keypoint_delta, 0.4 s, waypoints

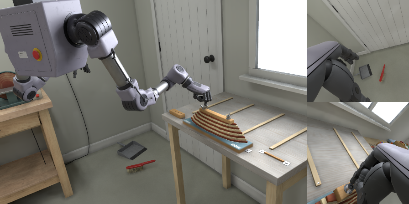R 206 526 1240, 16 99 -4, 92 -17 -37, 0, tips 21 44 80, 20 43 123, 5 43 75, -11 40 66, -27 38 60. L -508 368 1596, 0 100 1, -52 1 -86, 96, tips 15 12 123, 26 -105 124, 5 -106 125, -16 -106 122, -39 -100 104. Base. Camera 661, -5 36 93, 99 13 0

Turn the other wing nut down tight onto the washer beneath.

R515477487498500504501500517t500500501i500504502m500500500r500500501l500500500 L500500500t500500500l500500500 B500500500
